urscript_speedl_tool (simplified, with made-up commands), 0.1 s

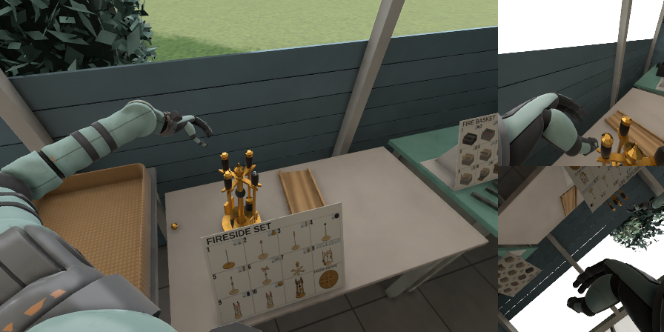R 618 392 80, 73 1 68, -68 5 73, 16, tips 13 25 105, 20 54 105, 6 53 105. L -129 429 565, 65 76 -6, -9 0 -100, 36, tips 12 -15 104, 20 -63 106, 6 -64 105. Base. Head 32 44. Camera 830, 0 69 72, 100 0 0

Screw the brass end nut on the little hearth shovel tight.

right: speedl(in_tool([0.000, 0.000, 0.000, 0.00, 0.00, 0.00]), a=5)
right: rq_move(205)
right: set_thumb([0.000, 0.000, 0.000])
right: set_index([0.000, 0.000, 0.000])
right: set_middle([0.000, 0.000, 0.000])
left: speedl(in_tool([0.060, -0.001, 0.012, -0.01, -0.68, -0.01]), a=5)
left: rq_move(142)
left: set_thumb([0.000, 0.000, 0.000])
left: set_index([0.000, 0.000, 0.000])
left: set_middle([0.000, 0.000, 0.000])
set_base([0.000, 0.000, 0.00])
set_head([0.00, 0.00])
